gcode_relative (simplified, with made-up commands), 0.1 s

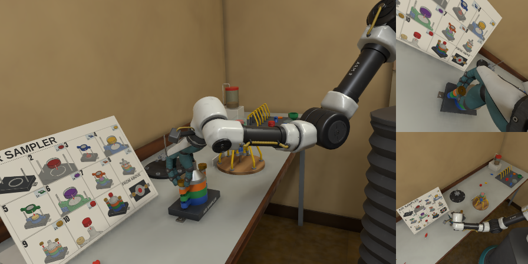R 581 -337 110, 0 0 -100, 41 -91 0, 17, tips 12 32 123, 24 62 124, 5 66 125, -10 43 56, -22 42 51. Base. Camera 796 371 461, -35 -90 -28, -92 38 -7

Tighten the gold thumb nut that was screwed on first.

G91 G1 X-0.3 Y-0.3 Z-0.2 A0.0 B-0.1 C-0.2 S2.2
M100 (thumb) 0.5 -0.8 1.2
